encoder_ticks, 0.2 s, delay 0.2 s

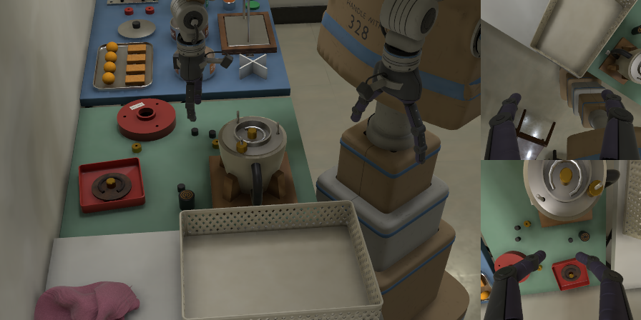R joints 118 25 -122 96 -67 22 114, 422 -239 221, 0 1 -100, 71 70 0, 48, tips 0 -33 146, 0 32 147. L joints 149 27 -119 114 -70 45 -98, 332 223 381, 0 0 -100, 0 -100 0, 126, tips 0 75 146, 0 -74 147. Torso joints 481. Base. Camera 1102 774 1103, -47 -59 -65, -78 63 0
3391,2335,661,3146,1284,2294,3348,48,0,-33,146,0,32,147,3739,2354,694,3344,1251,2565,932,126,0,75,146,0,-74,147,481,0,0,2048

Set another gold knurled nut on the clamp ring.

3305,2414,610,3032,1313,2246,2868,48,0,-32,147,0,32,147,3741,2353,694,3342,1250,2567,931,126,0,75,146,0,-74,147,480,0,0,2048
